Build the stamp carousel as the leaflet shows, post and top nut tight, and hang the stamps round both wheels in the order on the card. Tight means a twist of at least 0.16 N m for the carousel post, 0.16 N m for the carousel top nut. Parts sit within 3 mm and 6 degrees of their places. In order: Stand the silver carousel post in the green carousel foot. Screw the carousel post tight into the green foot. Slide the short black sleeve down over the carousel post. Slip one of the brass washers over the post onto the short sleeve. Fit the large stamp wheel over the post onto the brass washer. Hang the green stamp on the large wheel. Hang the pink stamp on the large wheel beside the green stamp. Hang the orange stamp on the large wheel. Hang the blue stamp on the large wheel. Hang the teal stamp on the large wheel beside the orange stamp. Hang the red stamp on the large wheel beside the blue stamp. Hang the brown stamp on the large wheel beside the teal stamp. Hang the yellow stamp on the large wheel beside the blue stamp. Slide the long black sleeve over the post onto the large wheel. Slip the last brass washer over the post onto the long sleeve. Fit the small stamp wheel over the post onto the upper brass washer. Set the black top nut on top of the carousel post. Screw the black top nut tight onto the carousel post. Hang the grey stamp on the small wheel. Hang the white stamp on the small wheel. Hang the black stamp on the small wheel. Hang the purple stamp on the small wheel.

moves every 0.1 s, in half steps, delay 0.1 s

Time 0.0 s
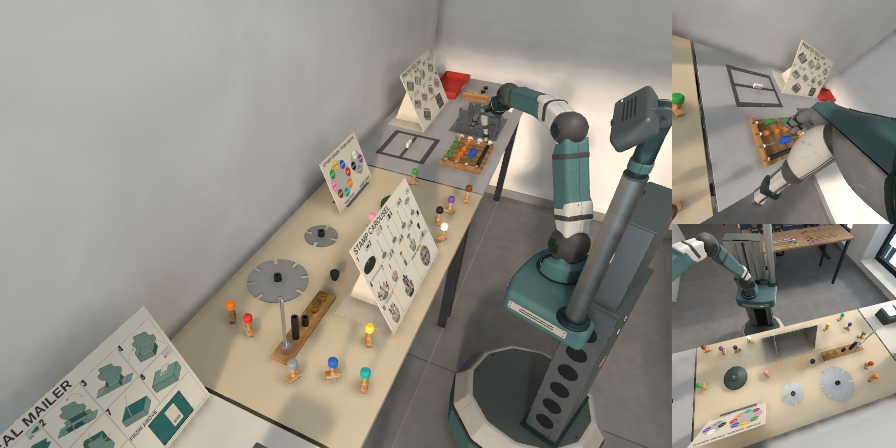C537 R640724693499600500480500598096t515488623i521606624m504606625e668663580

hold
R500498500
R500492500e500492500
R500484500e500482500
R500474500e500472500
R500468500e500466500
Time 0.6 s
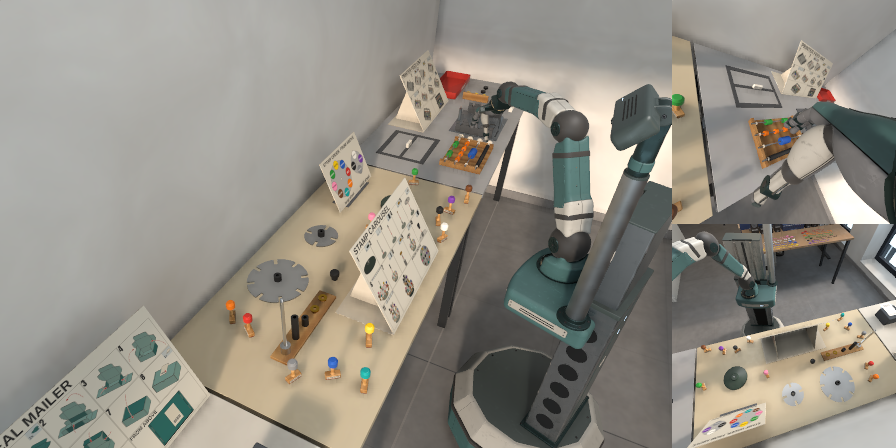C537 R640722693499600500480500598096t515488623i521606624m504606625e668660580

R500460500e500460500
R500452500e500456500
R500446500e500454500
R500446500e500454500
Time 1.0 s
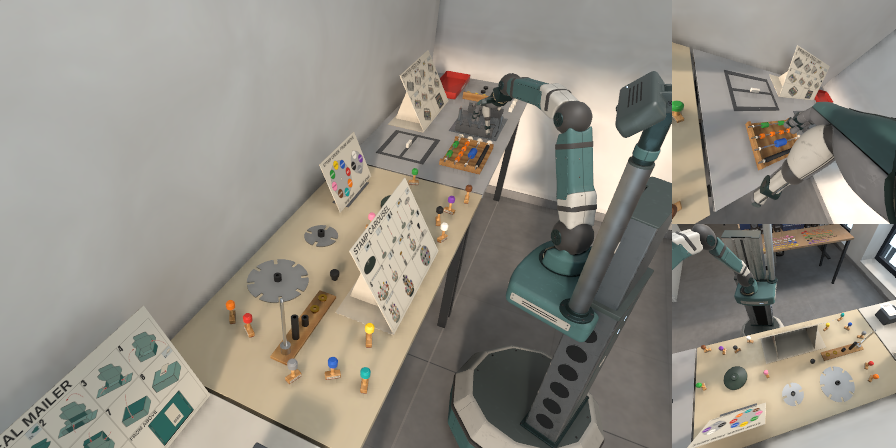C537 R640713693499600500480500598096t515488623i521606624m504606625e668651580

R500450500e500454500
R500454500e500454500
R500454500e500454500
R500456500e500456500
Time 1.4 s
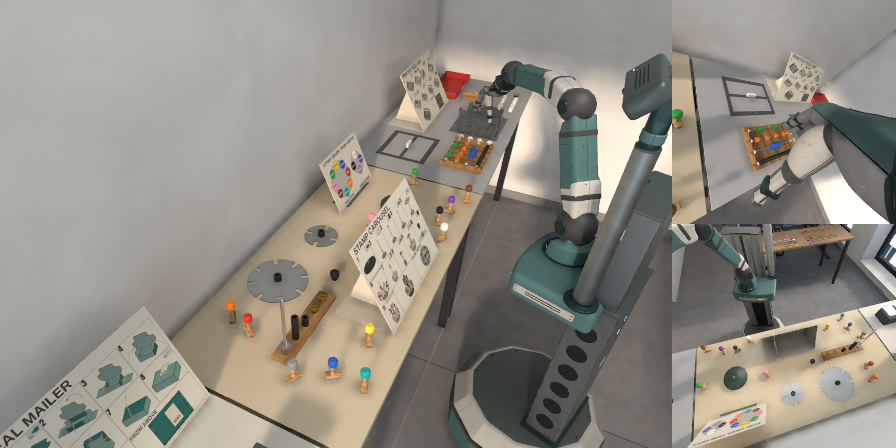C537 R640703693499600500480500598096t515488623i521606624m504606625e668641580

R500454500e500456500
R500456500e500456500
R500456500e500456500
R500458500e500456500
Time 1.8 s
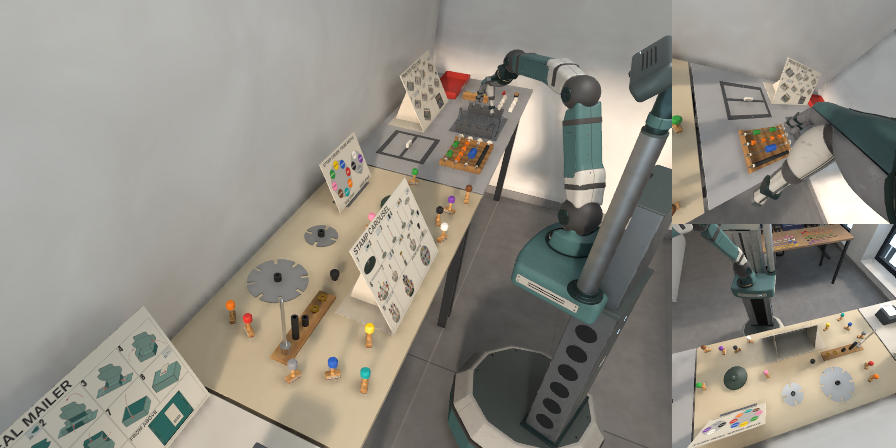C537 R640694693499600500480500598096t515488623i521606624m504606625e668632580

R500454500e500456500
R500456500e500456500
R500458500e500456500
R500456500e500456500
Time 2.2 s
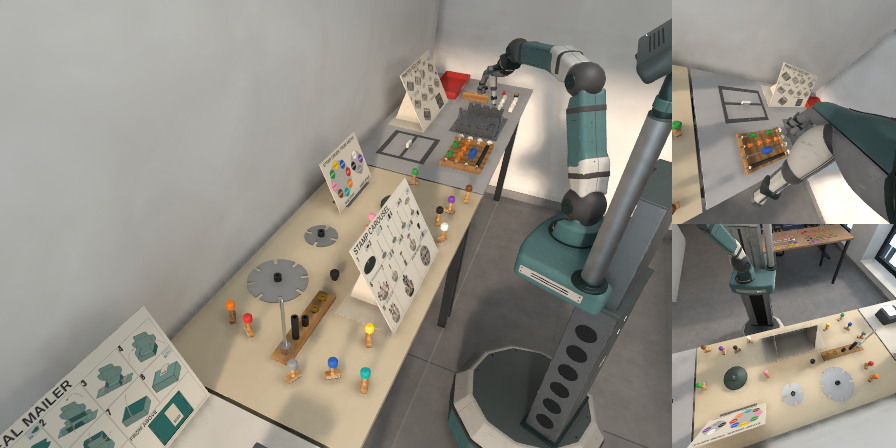C537 R640684693499600500480500598096t515488623i521606624m504606625e668623580

R500456500e500456500
R500454500e500456500
R500458500e500456500
R500456500e500456500
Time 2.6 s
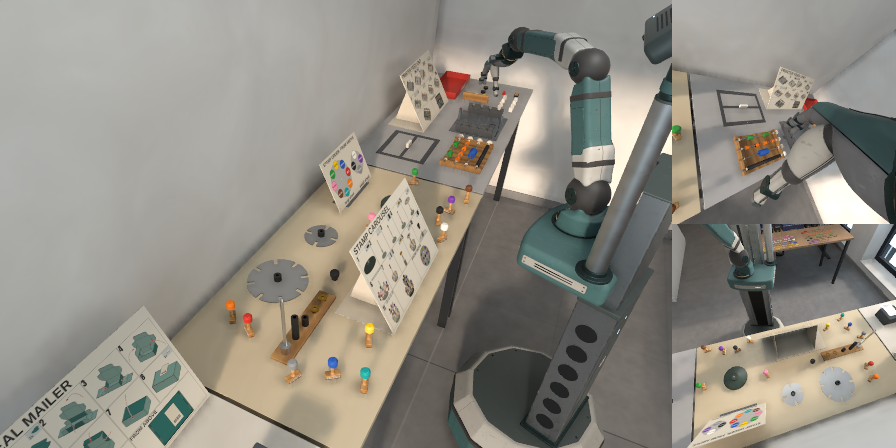C537 R640675693499600500480500598096t515488623i521606624m504606625e668614580

R500458500e500456500
R500458500e500456500
R500456500e500456500
R500456500e500456500
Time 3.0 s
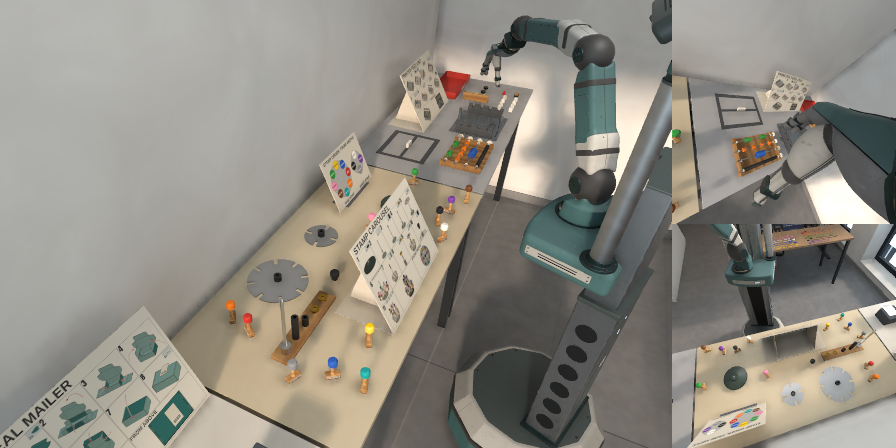C537 R640667693499600500480500598096t515488623i521606624m504606625e668605580

R500456500e500456500
R500456500e500456500
R500456500e500456500
R500456500e500456500
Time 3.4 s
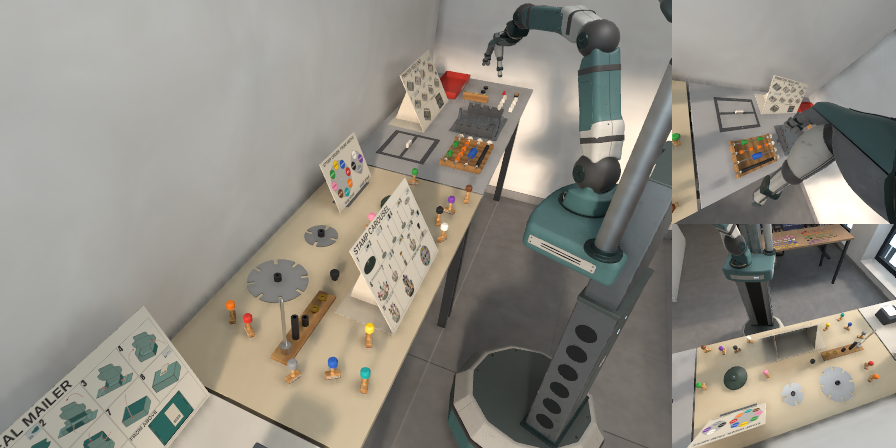C537 R640658693499600500480500598096t515488623i521606624m504606625e668596580

R500456500e500456500
R502460499e500456500
R500466500e500456500
R500476500e500464500
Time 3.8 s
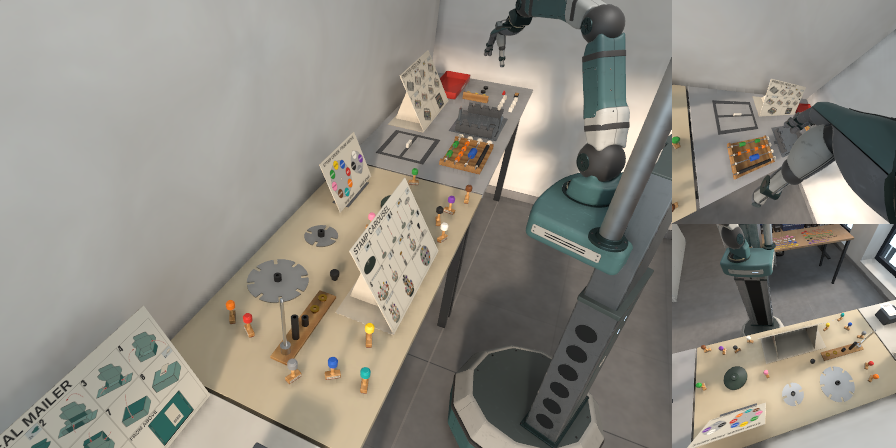C537 R640649693499600500480500598096t515488623i521606624m504606625e668587580

R500486500e500478500
R500492500
R500496500
hold
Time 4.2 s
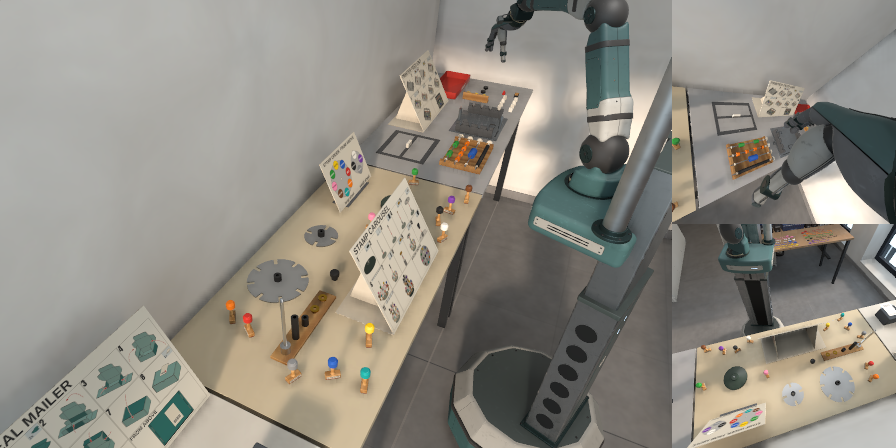C537 R640646693499600500480500598096t515488623i521606624m504606625e668584580

hold
R504498485
R507498470
R512498449
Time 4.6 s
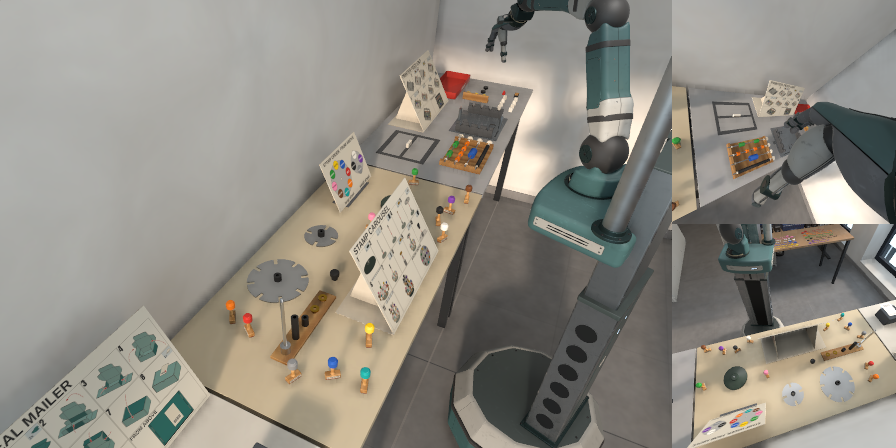C537 R641646691499600500480500598096t515488623i521606624m504606625e669583577

R514498439
R514498444
R511500459
R505500479
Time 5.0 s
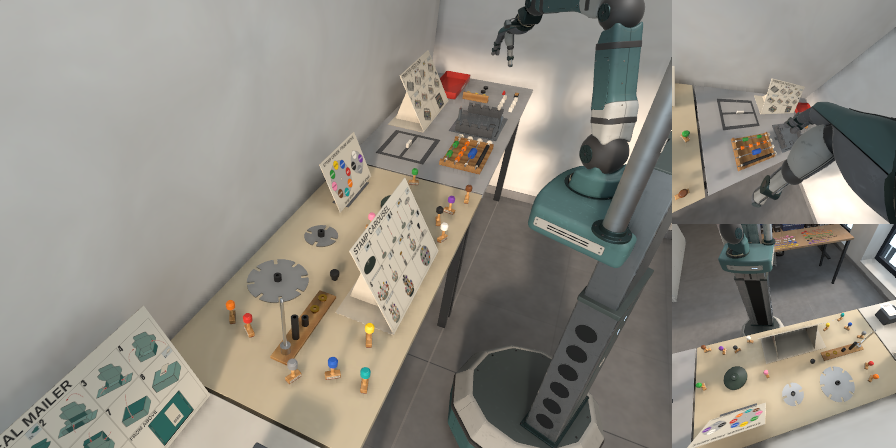C537 R643646680499600500480499598096t515488623i521606624m504606625e671579567

R501500493
hold
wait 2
B500500504
B500500511
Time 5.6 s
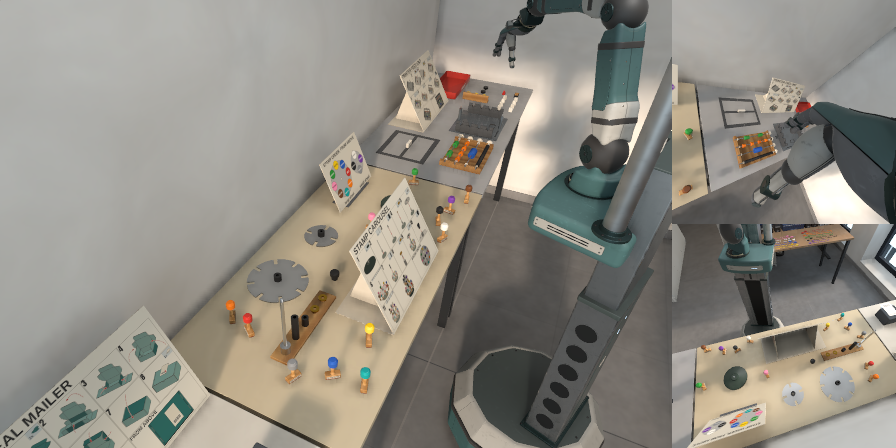C537 R644646679500600500480500598096t515488623i521606624m504606625e671579566

B500500519
B500500527
B500500535
B500500543
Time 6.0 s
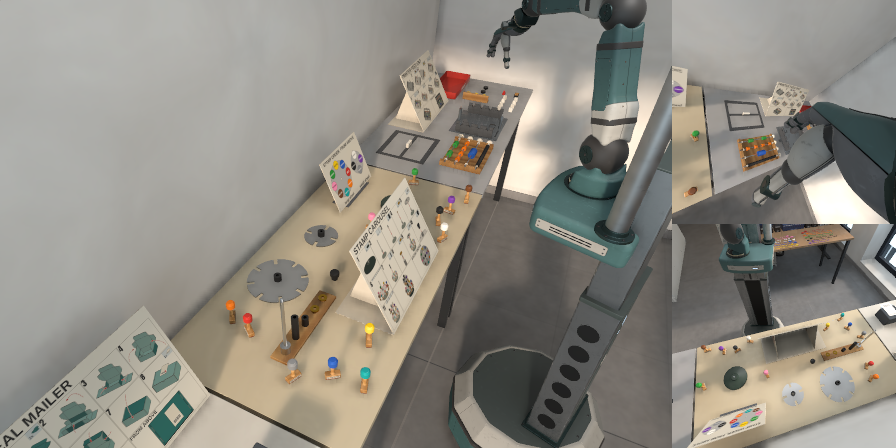C537 R635646676500600500474500597096t515488623i521606624m504606625e668579565

R497500499 B500500550
B500500556
B500500563
B500500568
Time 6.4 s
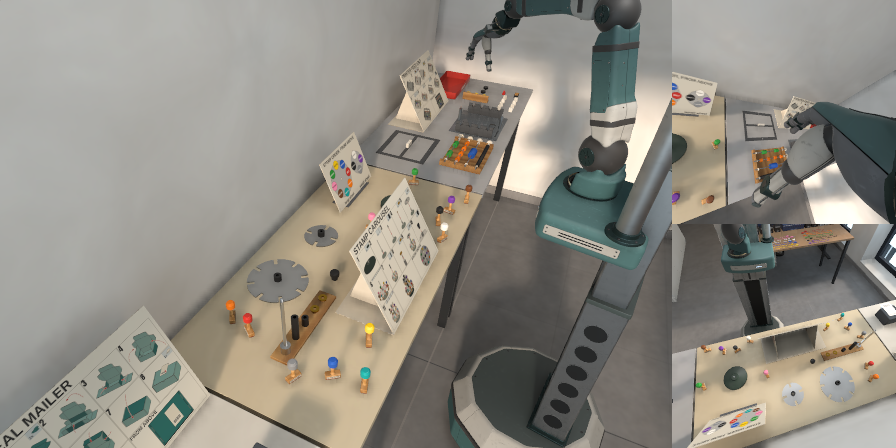C537 R614646667500600500461500592096t515488623i521606624m504606625e663579561

B500500573
B500500577
B500500581
R500498498 B500500584
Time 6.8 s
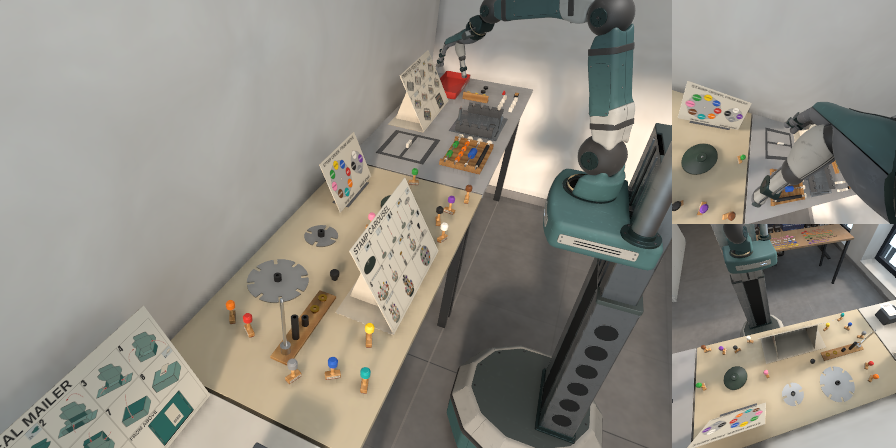C537 R587646648500600500442500582096t515488623i521606624m504606625e657579556

B500500587
B500500588
B500500588
R498500500 B500500589
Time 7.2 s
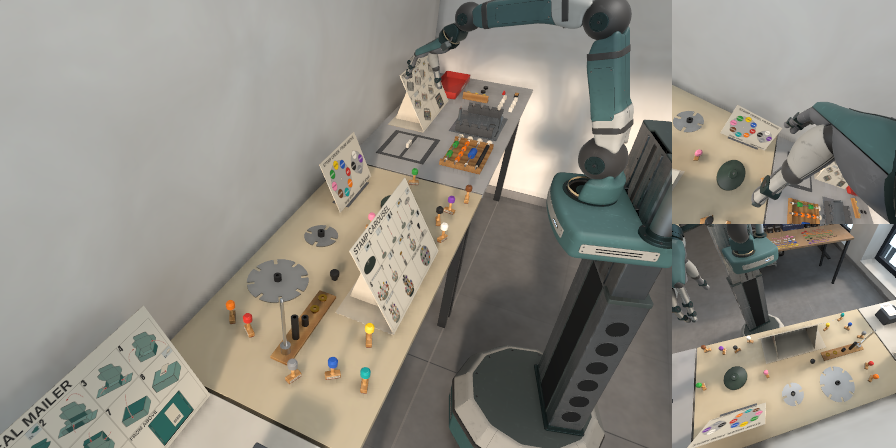C537 R561646620500600500424500565096t515488623i521606624m504606625e652579548

B500500588
B500500587
B500500584
B500500581
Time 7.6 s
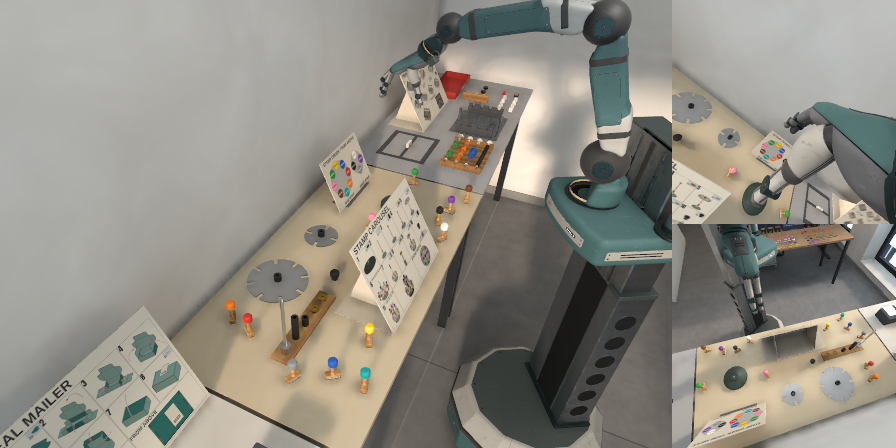C537 R543646586500600499410500544096t515488623i521606624m504606625e649579539

B500500578
R500500500 B500500573
B500500568
B500500562
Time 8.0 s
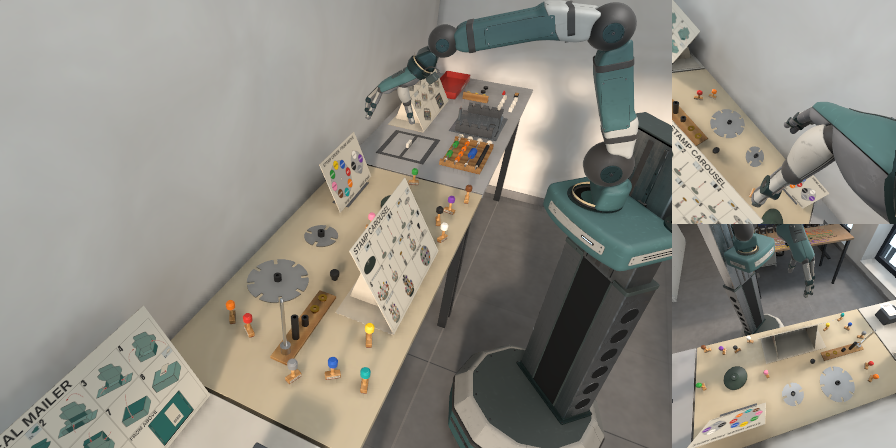C537 R535646554500600499403500523096t515488623i521606624m504606625e649579531

R502500501 B500500557
B500500550
B500500543
B500500535
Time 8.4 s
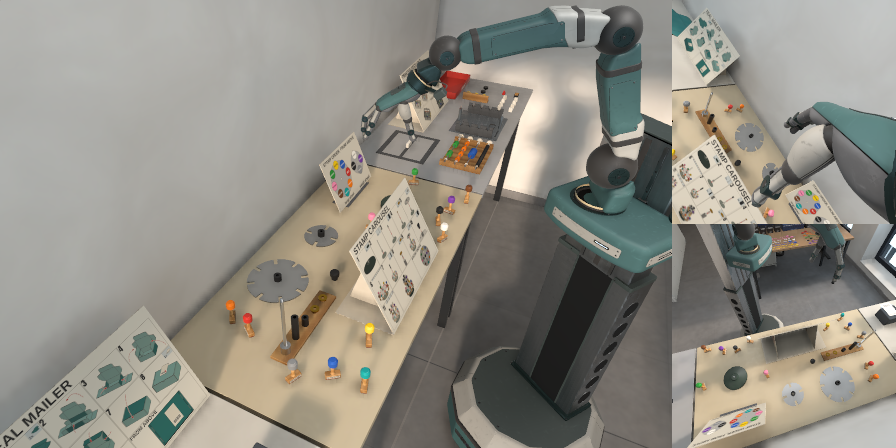C537 R533646530500600500400500508096t515488623i521606624m504606625e649579525

R499500501 B500500527
B500500519
B500500511
R500500503 B501500503
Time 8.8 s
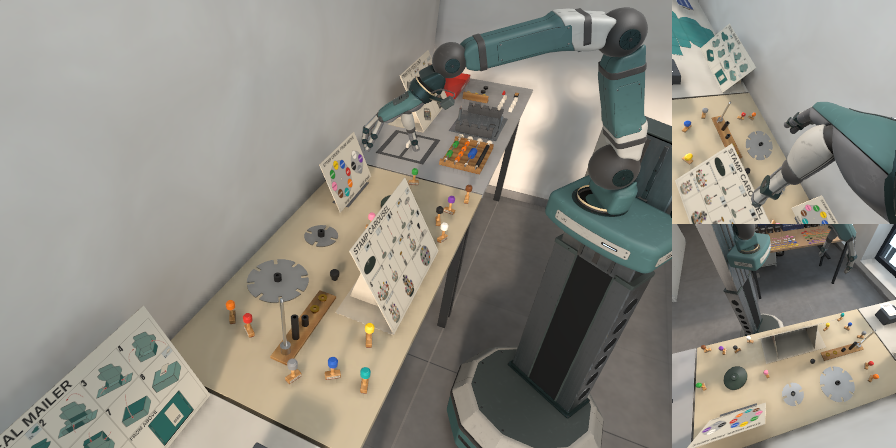C537 R533646519500600500400500501096t515488623i521606624m504606625e650579523

B505500493
R500500500 B512500482
B520499470
R496502498 B528499459
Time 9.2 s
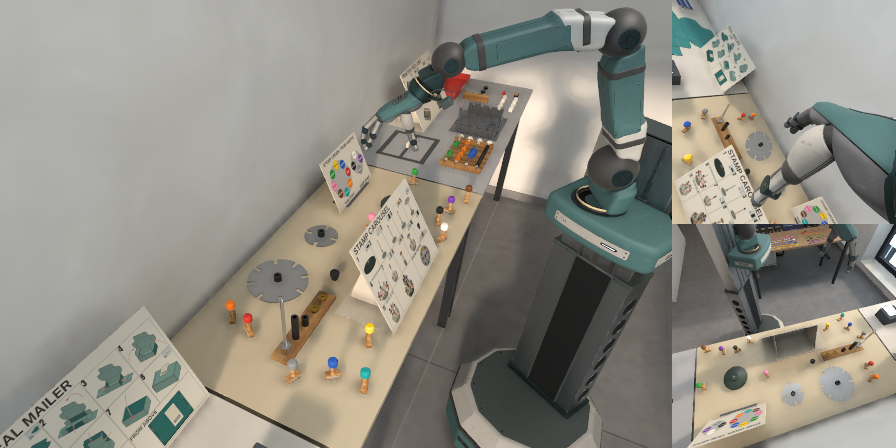C537 R531646522500600500400500504096t515488623i521606624m504606625e646579522

R496502501 B535498450
B541498442
B545497434
R499500501 B550497428
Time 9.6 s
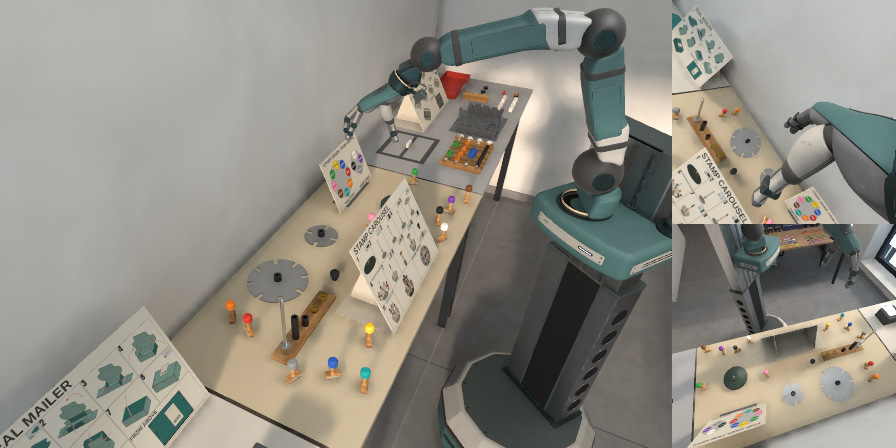C537 R518646538500600500402500518096t515488623i521606624m504606625e631579521

B554496423
B557496419
R499502502500502500500 B558495416
B558495416
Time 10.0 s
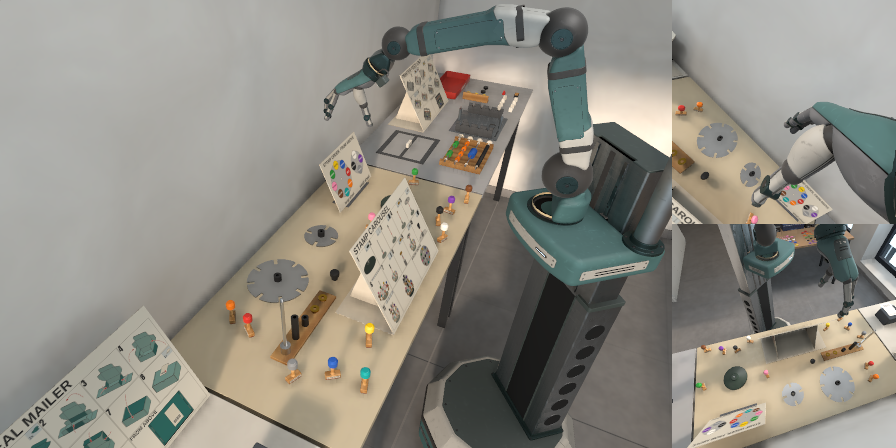C537 R504646565500600500408500540096t515488623i521606624m504606625e610579524

B558495417
R499500502500500500500 B557496421
B554496424
B551496427
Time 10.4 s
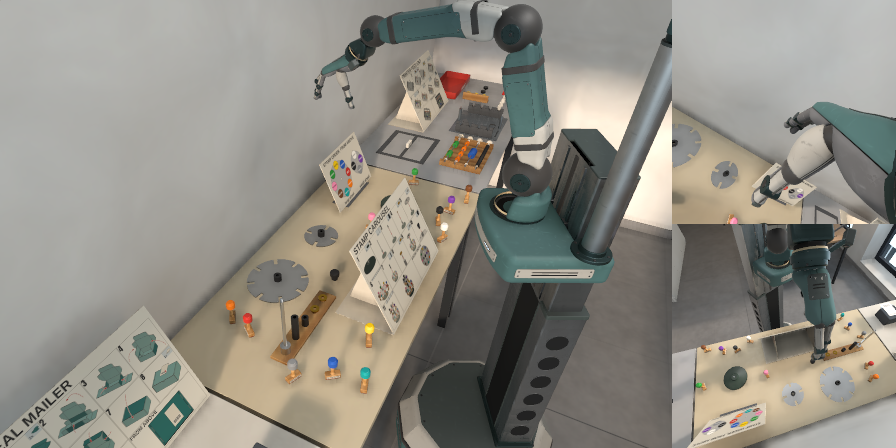C537 R496646596500600500421500561096t515488623i521606624m504606625e589579531

B546497433
B540497443
R502498498 B534498451
B528498461
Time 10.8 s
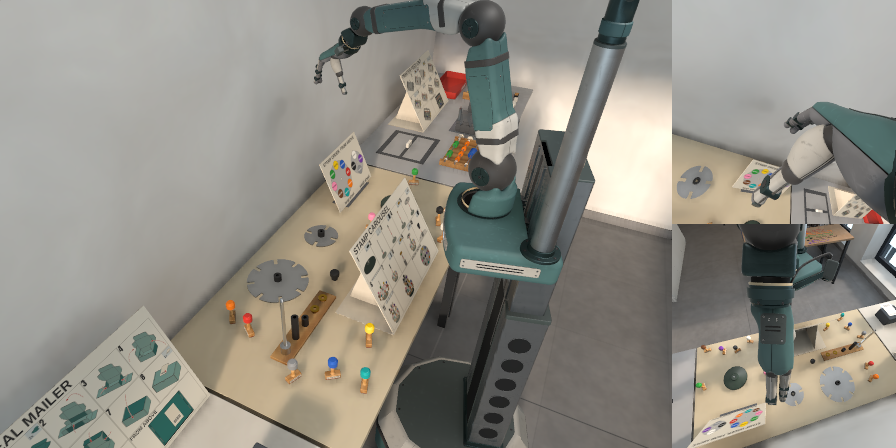C537 R496646622500600500433500575096t515488623i521606624m504606625e576579539

R502498498 B521499472
B513499482
R502498498 B505499492
R502498498
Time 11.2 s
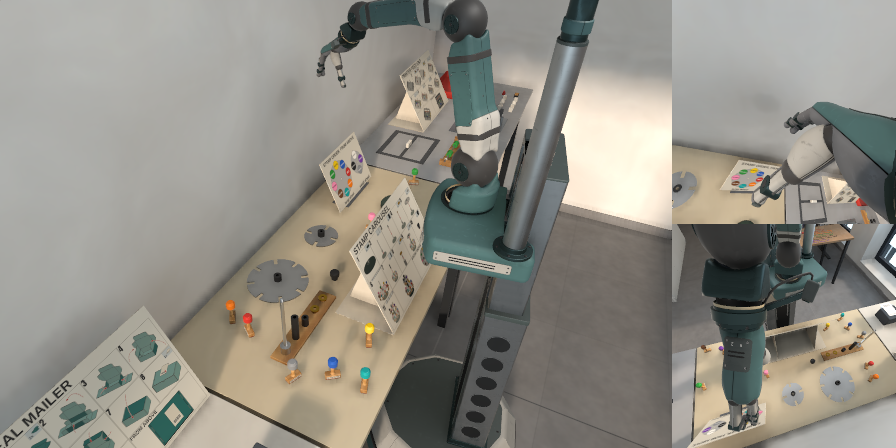C537 R496646631500600499439500579096t515488623i521606624m504606625e571579543

hold
hold
hold
hold
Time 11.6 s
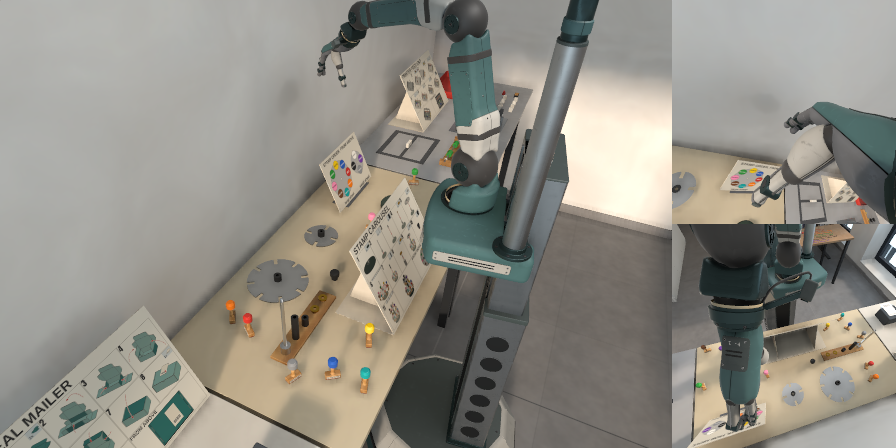C537 R496646631499600500439500579096t515488623i521606624m504606625e571579543

hold
hold
hold
B500500500
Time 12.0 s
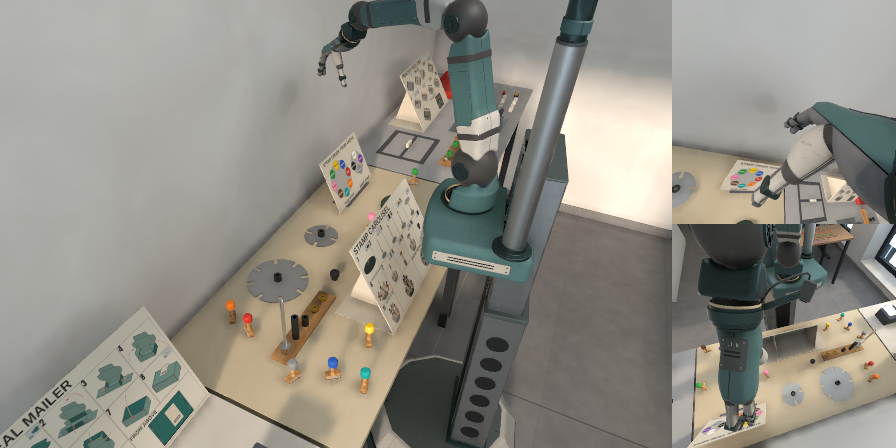C537 R496646632499600500439500579096t515488623i522605624m505606625e571579543

hold
Ri501500500m501500500
Ri502500500m502500500
Ri502500500
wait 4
R502506486502496500500t500505501i500493501m500494500
R504514468502492498500t500511501i500485501m500488500
R510524438504486496500t500514501i501486501m500488500
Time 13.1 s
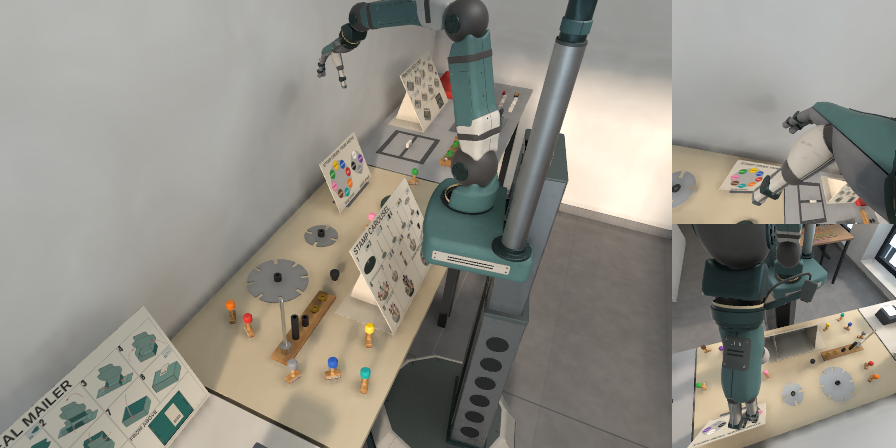C537 R497648629500600501437500578090t515493624i523597626m506600625e572578541

R512534412506480496500t500513500i501489500m500488500
R514546386508472496500t500512500i500489500m500488500
R514554372510468494500t500512500i500489500m500488500
R512558366510464494500t500505500i500496500m501490500
